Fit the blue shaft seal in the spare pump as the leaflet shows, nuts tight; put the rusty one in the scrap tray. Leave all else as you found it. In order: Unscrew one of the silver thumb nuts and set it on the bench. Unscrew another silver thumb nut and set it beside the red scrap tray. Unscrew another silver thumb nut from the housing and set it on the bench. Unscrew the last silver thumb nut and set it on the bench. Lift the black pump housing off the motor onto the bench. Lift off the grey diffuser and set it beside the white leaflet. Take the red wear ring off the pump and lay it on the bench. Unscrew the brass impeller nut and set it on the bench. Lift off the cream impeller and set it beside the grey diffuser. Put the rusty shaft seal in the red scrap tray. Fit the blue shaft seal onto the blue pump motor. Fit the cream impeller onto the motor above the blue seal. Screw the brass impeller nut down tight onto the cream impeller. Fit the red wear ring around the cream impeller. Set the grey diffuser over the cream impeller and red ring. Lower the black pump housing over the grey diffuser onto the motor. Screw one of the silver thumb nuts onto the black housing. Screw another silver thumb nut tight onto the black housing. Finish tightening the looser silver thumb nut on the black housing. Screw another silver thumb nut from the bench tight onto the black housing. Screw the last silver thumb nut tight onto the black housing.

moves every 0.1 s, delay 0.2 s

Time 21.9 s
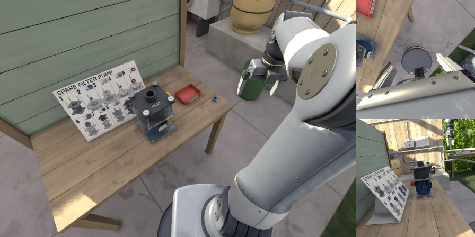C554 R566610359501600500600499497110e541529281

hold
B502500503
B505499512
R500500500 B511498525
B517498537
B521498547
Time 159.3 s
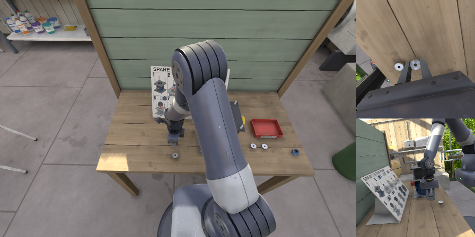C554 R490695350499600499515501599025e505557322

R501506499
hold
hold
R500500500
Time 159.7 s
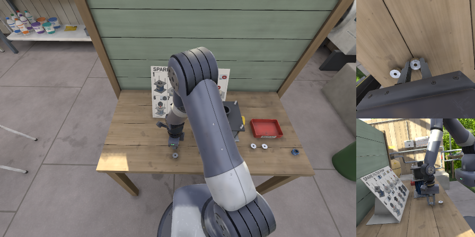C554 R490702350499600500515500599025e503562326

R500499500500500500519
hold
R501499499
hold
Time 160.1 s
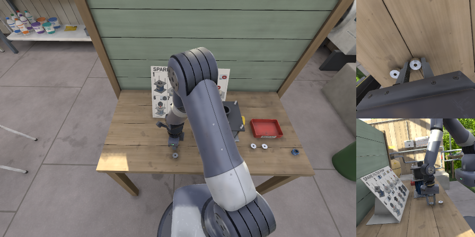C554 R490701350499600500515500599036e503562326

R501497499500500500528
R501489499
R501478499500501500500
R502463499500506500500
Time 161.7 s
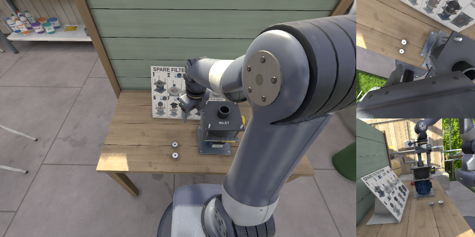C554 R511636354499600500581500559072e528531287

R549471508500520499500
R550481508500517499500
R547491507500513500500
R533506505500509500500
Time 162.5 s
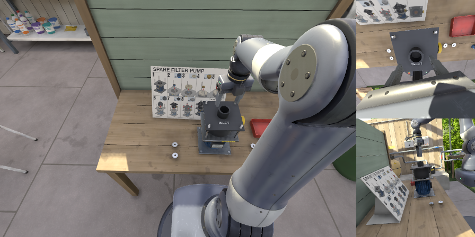C554 R543627360499600500598501519072e537529283

R500523499
R500514499
R500508500
R500504499
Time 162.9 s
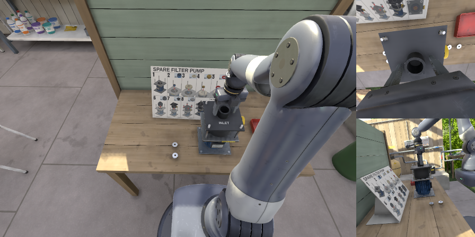C554 R543640360499600500598501519072e538532291

hold
hold
hold
hold
R500500500500500500492
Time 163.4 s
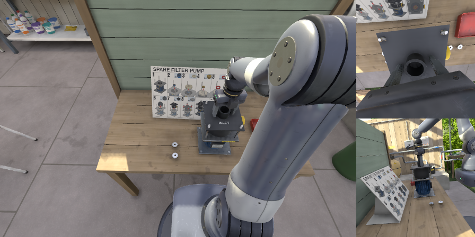C554 R543642360499600500598501519072e538532292

R500499499500500499460
R500499499500500499460
R500500499500500500460
hold
R500500500500500500460
R500499500500500500460
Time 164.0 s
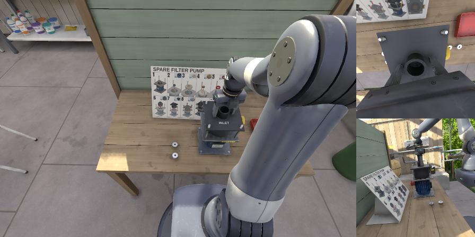C554 R543642360500600500598500519065e538532292

R500499499500500500460
R500499499500500501490
R500499499500500501490
R500499499500500500490
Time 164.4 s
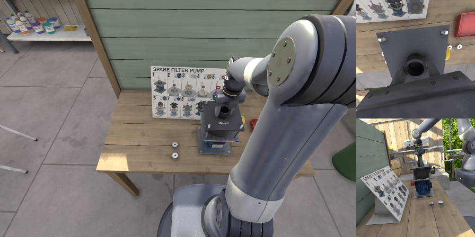C554 R543642360500600500598500519049e538532292

R500498500
R501493500
R501485499
R500471499
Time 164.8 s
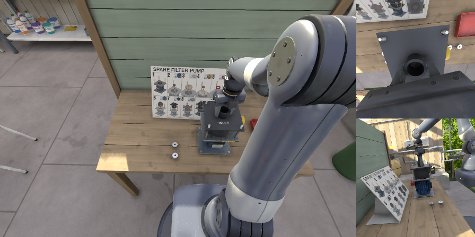C554 R543642359500600500598500519049e538532292

R500457500
R501447500
R501441500
R500442500
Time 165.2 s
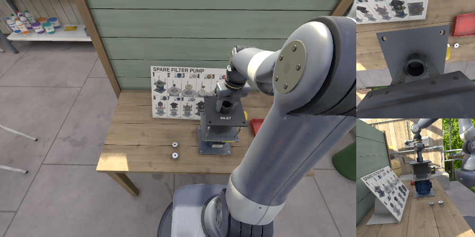C554 R543630359500600500598500519049e537530286

R496445501
R484456503
R470471506
R457487508
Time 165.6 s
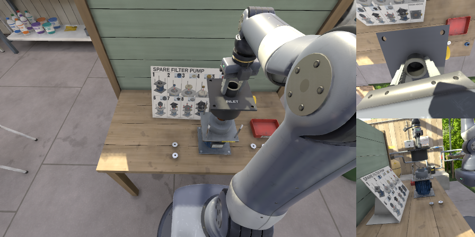C554 R542605360500600500598500519049e536528277

R447500510
R444509511
R445515511
R447519510
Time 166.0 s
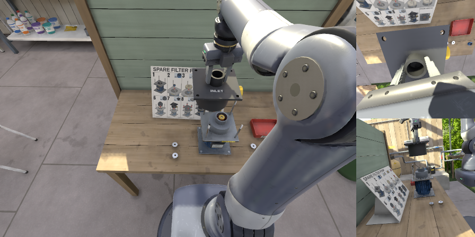C554 R524599363500600500598500518049e533528279

R448521509
R447524510
R448526510
R449527510
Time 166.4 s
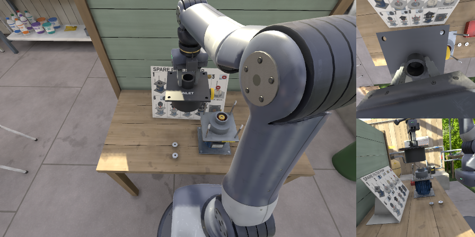C554 R500607367500600500598500519049e526531288

R451528509
R452530509
R452531509
R453532509
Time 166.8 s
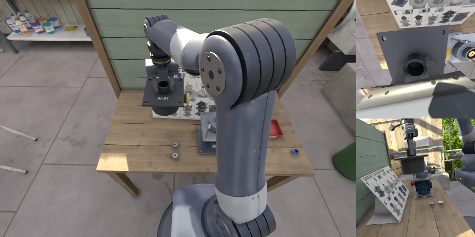C554 R477619371500600500598500519049e515537299

R454533509
R456535509
R457536509
R458538509
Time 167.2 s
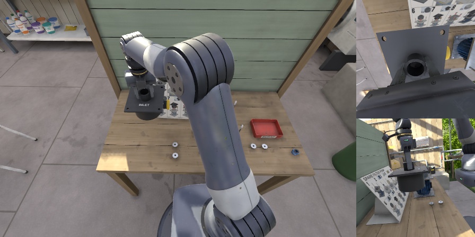C554 R455634375500600500598500519049e502548309

R460540508
R463544507
R467546507
R475546505
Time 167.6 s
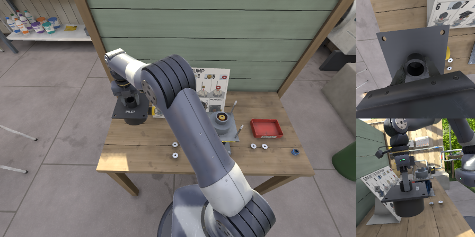C554 R436652378500600500598500519049e488564317

R483544503
R492534502
R499522501
R502511500
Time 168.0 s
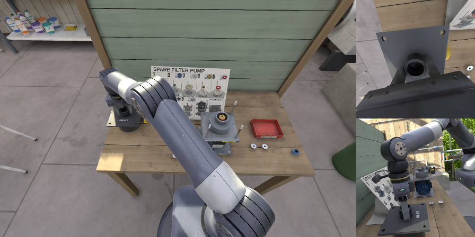C554 R424672380500600500598500519049e479582323

R502505500
hold
R501499499
hold
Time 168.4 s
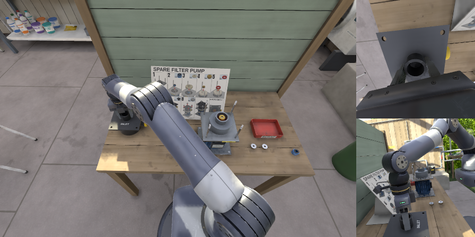C554 R423680381500600500598500519049e477587324

hold
R501497499
hold
hold
hold
R501499499500500500523
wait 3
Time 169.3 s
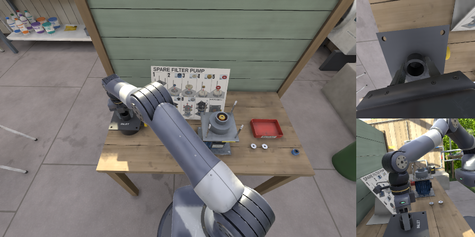C554 R423680381500600500598500519054e477587324

hold
hold
R501495499
R501486499
R501474499500500500504
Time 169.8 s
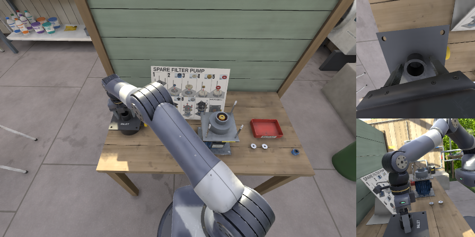C554 R423680381500600500598500519072e477587324

R502460499500501500500
R508451498
R520448496500502500500
R531452493500503500500
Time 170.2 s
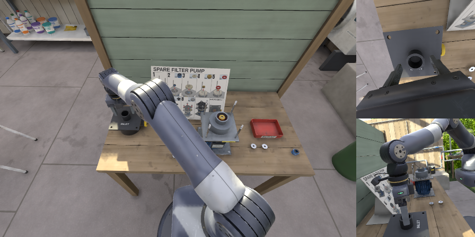C554 R424669381500600500598500518076e479581323

R539459491500504500500
R545463490500504500500
R549468490500505499500
R550471489500505499500
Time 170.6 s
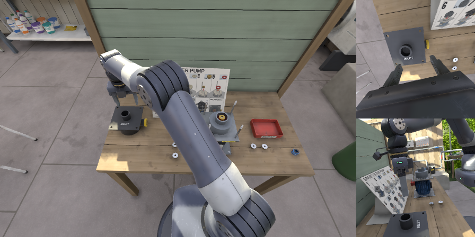C554 R435649379499600500599501514076e489563317

R551475489499505500500
R553477489499505500500
R554479489500505500500
R554481489500505499500
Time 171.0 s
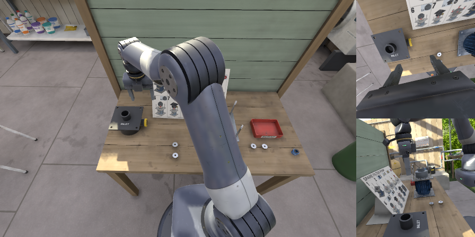C554 R457636375499600500600501507076e503547309

R555483489500505499500
R555485489500505500500
R556487488500505500500
R556490488500505499500
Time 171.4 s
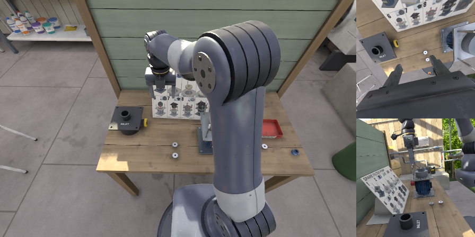C554 R481628371500600500600500499076e516537300

R556492489500505499500
R556495489499505500500
R556498489499505500500
R557503489500504499500
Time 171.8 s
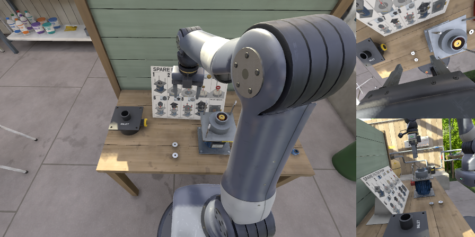C554 R505623366499600501600501491076e527532290

R556509489500504499500
R551517490500504499500
R541528492500503499500
R528538494500502500500
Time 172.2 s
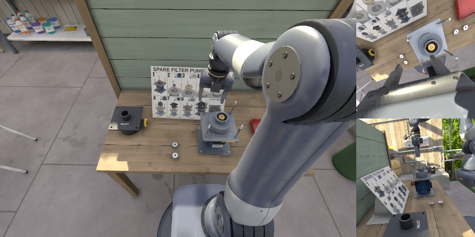C554 R530624362499600500599501484076e534530285

R515545497500502500500
R504542499
R500531500
R500520500
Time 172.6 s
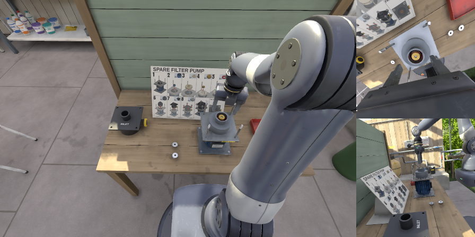C554 R543640360499600500598501480076e538532291

R500512499
R500507499
hold
hold
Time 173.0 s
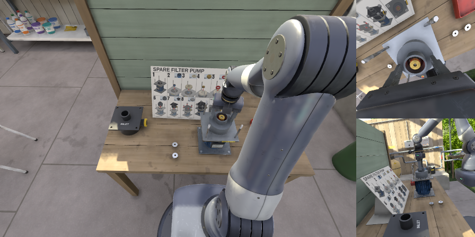C554 R543651359499600500598501480076e538534298

hold
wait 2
R500499500500500500492
R500499500500500499460
R500499500500500499460
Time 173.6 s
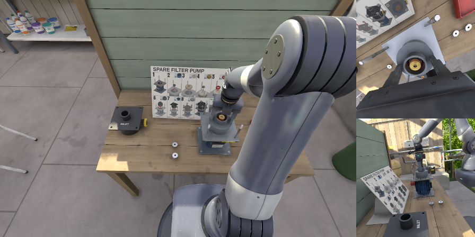C554 R543652359500600500598500480075e538534298

R500500500500500500460
R500500499500500500460
R500500499500500500490
R500500499500500501490
